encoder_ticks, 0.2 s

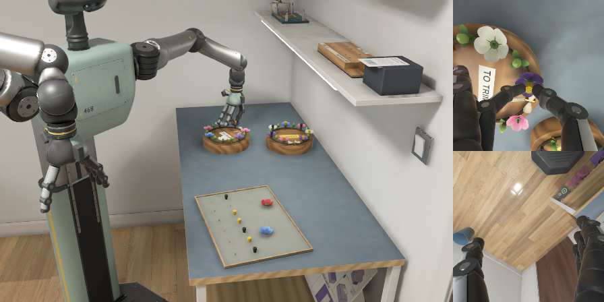R joints -16 135 26 124 -66 37 59, 420 -324 393, 0 0 -100, 0 100 0, 126, tips 0 -75 145, 23 74 147, 0 74 147, -23 74 147. L joints 72 104 -124 50 -51 37 -56, 40 835 92, -1 -6 -100, 20 98 -6, 7, tips 0 14 144, 23 -88 141, 0 -11 146, -23 -84 143. Torso joints 829. Base. Camera 1249 -820 944, -54 71 -45, 80 60 -1
1870,3582,2347,3456,1299,2467,2717,126,0,-75,145,23,74,147,0,74,147,-23,74,147,2864,3234,635,2614,1466,2464,1411,7,0,14,144,23,-88,141,0,-11,146,-23,-84,143,829,0,0,2048

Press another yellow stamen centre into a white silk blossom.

1870,3582,2347,3456,1299,2467,2717,126,0,-75,145,23,74,147,0,74,147,-23,74,147,2872,3228,615,2610,1480,2470,1420,0,0,-7,134,23,-90,140,0,19,129,-23,-90,139,829,0,0,2048
